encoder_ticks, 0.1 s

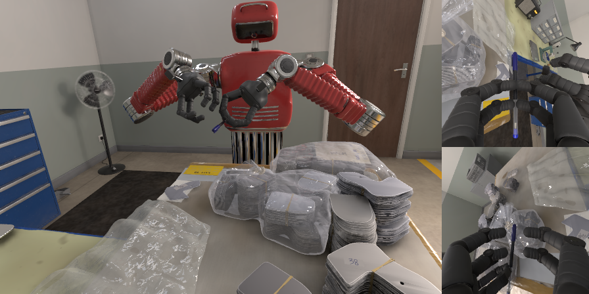R joints 69 41 -45 118 62 -75 168, 580 -92 229, 62 51 -59, 1 -76 -65, 25, tips 18 -20 131, 18 20 131, -18 20 131, -18 -20 131. L joints 67 27 -51 117 -123 70 -7, 541 -40 199, 49 -67 -55, -9 -67 74, 0, tips 18 6 131, 18 -5 132, -18 -8 133, -18 9 134. Torso joints 421. Camera 1278 123 382, -92 -23 -33, -22 97 -6
2835,2512,1540,3390,2751,1198,3959,25,18,-20,131,18,20,131,-18,20,131,-18,-20,131,2808,2358,1473,3379,649,2847,1970,0,18,6,131,18,-5,132,-18,-8,133,-18,9,134,421

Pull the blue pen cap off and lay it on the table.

2796,2427,1594,3378,2676,1108,4008,24,18,-20,131,18,20,131,-18,20,131,-18,-20,131,2807,2356,1475,3379,645,2847,1978,0,18,3,129,18,0,129,-18,-2,130,-18,2,131,421
